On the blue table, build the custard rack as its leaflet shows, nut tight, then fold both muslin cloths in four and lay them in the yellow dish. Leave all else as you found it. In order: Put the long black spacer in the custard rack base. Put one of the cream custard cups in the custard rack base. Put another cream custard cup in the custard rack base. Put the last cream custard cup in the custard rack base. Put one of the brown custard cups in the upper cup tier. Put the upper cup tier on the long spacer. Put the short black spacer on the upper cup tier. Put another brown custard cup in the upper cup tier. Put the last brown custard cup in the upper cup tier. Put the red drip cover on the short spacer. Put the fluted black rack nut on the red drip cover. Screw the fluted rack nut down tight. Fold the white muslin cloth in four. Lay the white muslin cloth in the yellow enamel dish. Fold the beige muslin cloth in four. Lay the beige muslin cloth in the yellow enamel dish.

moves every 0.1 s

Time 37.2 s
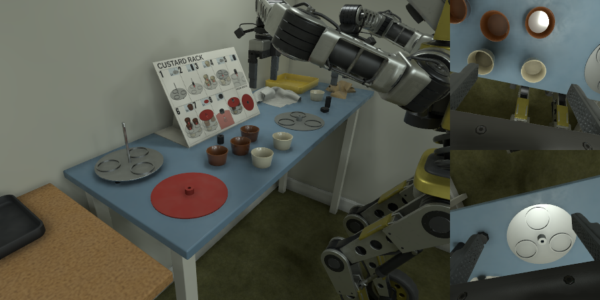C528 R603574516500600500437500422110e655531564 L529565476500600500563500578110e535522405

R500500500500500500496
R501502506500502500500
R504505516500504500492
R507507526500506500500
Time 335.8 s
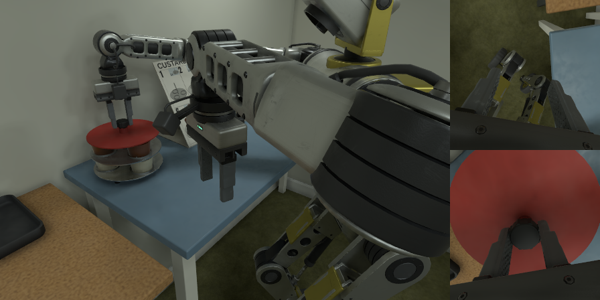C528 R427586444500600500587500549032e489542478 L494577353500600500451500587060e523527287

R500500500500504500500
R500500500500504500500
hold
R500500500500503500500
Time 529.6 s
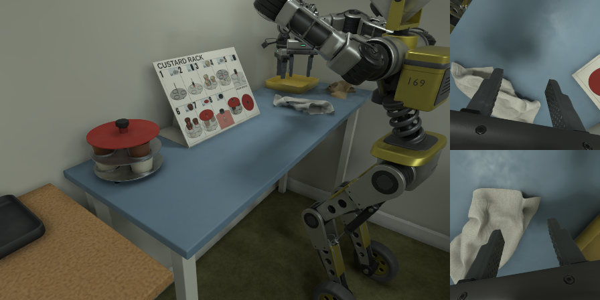C528 R567590599500600500489500599055e639531596 L571574534500600500401500515054e532508474

R499513502501507500500
R498520502500510500497
R498523503500512500494
R498525503500513500500
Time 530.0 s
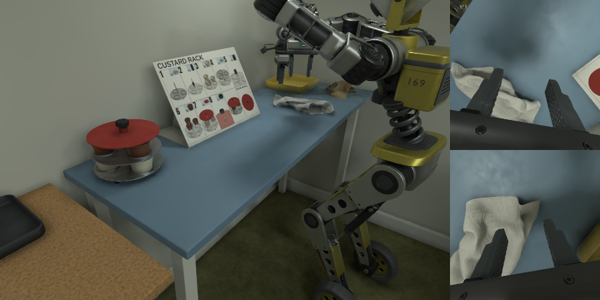C528 R566598600500600500504500600046e637535596 L571574534500600500401500515054e532508474

R498524502500512500500
R498524501500509500500
R499524501500506500500
R500522501500503500500
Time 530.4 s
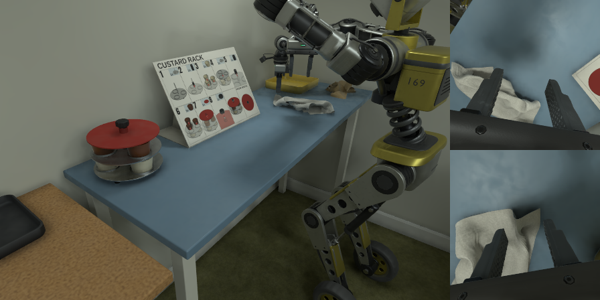C528 R565609601500600500518500598046e636541596 L571574534500600500401500515054e532508474

R500519501
R500514500
R500510500
R500505500
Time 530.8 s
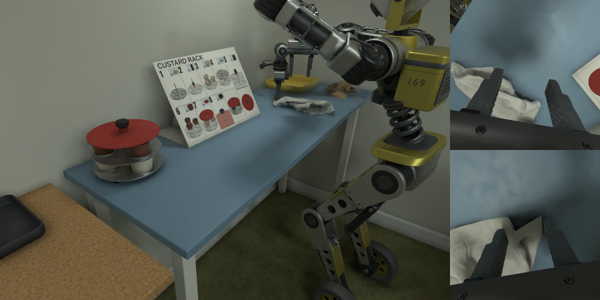C528 R565616601500600500519500598046e635544595 L571574534500600500401500515054e532508474

hold
hold
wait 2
R500501500
R500503500
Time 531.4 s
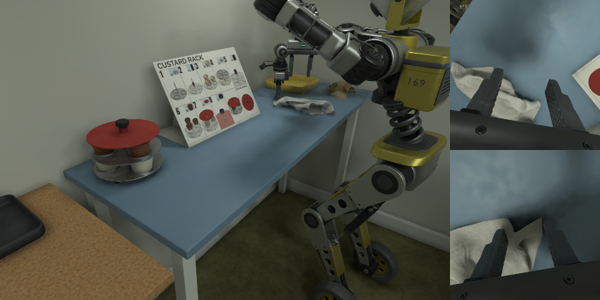C528 R565617601500600500518500598046e635544596 L571574534500600500401500515054e532508474

R500504500
R500504500
R500504500500501500500
R500504500
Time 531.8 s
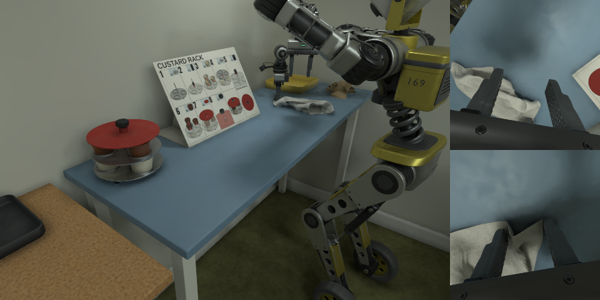C528 R565618601500600500519500598046e635545595 L571574534500600500401500515054e532508474

R500504500
R500503499e499498499
R500502499500500500497
R500503500
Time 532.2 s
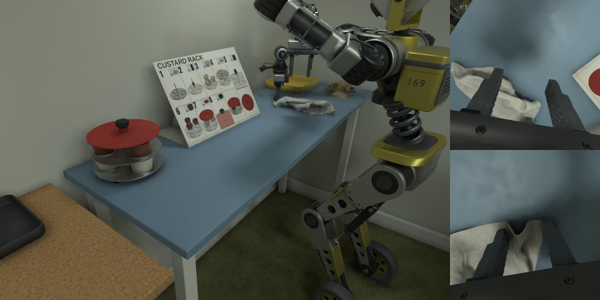C528 R565619601500600500519500598043e635545595 L571574534500600500401500515054e532509474

hold
R500500500
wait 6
R500501500
R500502500
R500503500
R500504500
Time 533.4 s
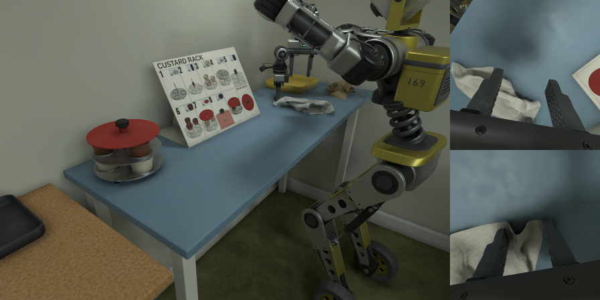C528 R565619601500600500519500598043e635545595 L571574534500600500401500515054e532509474

hold
R501503500500500499497
hold
hold
R500504500
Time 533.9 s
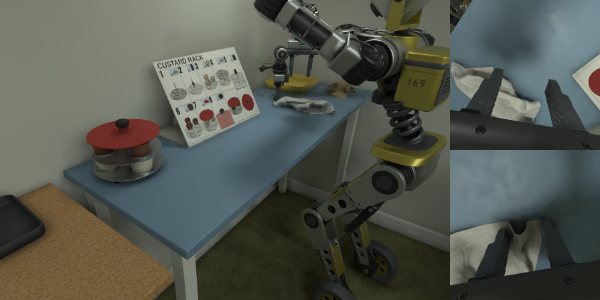C528 R565619601500600500519500598040e634545595 L571574534500600500401500515054e532509474

R500503500500500500496
hold
R501504500500500500496
hold
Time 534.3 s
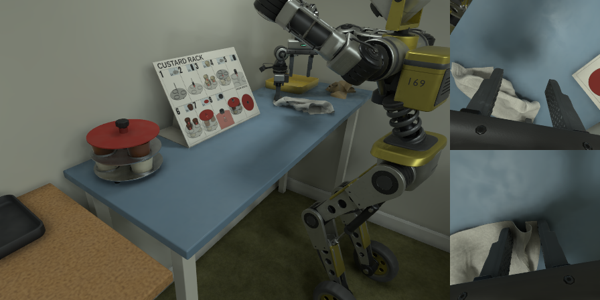C528 R565619601500600500519500598032e635545595 L571574534500600500401500515054e532509474

R501503500500500499496
hold
R501504500500500500496
hold
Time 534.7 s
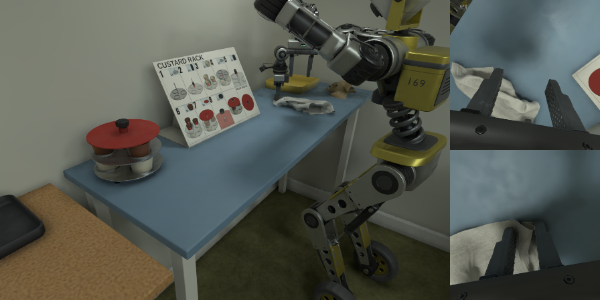C528 R565619601499600500519500598024e635545595 L571574534500600500401500515054e532509474

R501504500500500499496
hold
R501503501500500499496
hold
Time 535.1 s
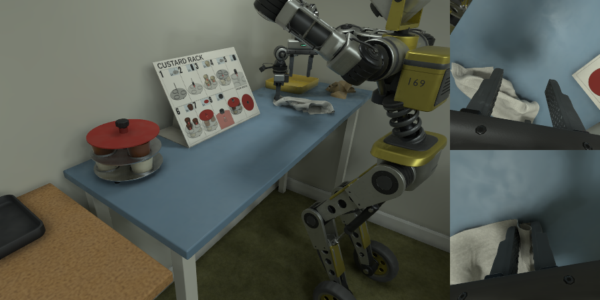C528 R565619601500600500519500598016e634545595 L571574534500600500401500515054e532509474

R500504500
hold
hold
hold
hold
R501503500
hold
hold
hold
R500504500
hold
hold
hold
R501503500
hold
hold
hold
R500504500
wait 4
R501503500
hold
hold
hold
R500504500
hold
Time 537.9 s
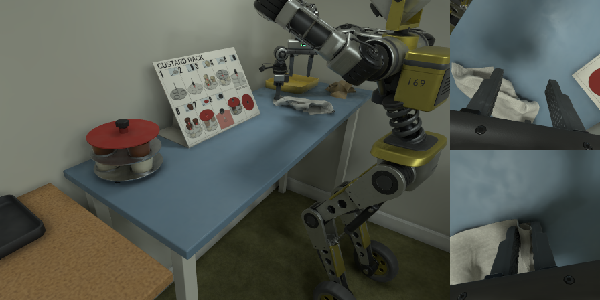C528 R565619601500600500519500598016e634545595 L571574534500600500401500515054e532509474

hold
hold
hold
R501503500
hold
hold
hold
R500504500
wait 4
R501503500
hold
hold
hold
R500504500
hold
hold
hold
R501503500500500500496
hold
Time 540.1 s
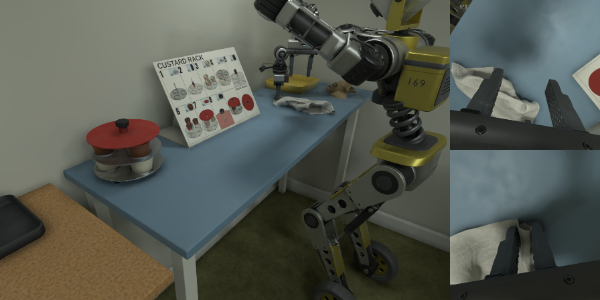C528 R565619601500600500519500598013e634545595 L571574534500600500401500515054e532509474

R500504500500500500497
hold
R501503501500500500497
hold
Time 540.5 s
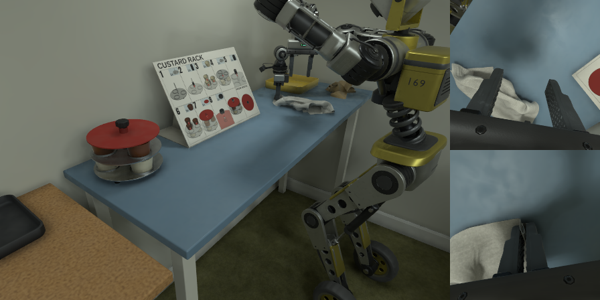C528 R565619601500600500519500598005e635545595 L571574534500600500401500515054e532509474

R501504501500500499497
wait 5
R501503500
hold
R500503500500500500500
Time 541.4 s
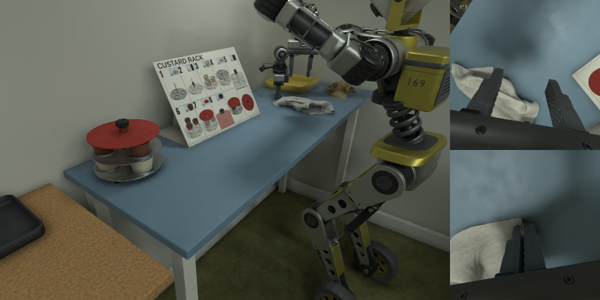C528 R565619601500600500519500598002e634545595 L571574534500600500401500515054e532509474

hold
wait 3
R502496499 L499500500502501499500
R504489498500499500500 L497500500505501498503
R505480498 L496500500508502497500
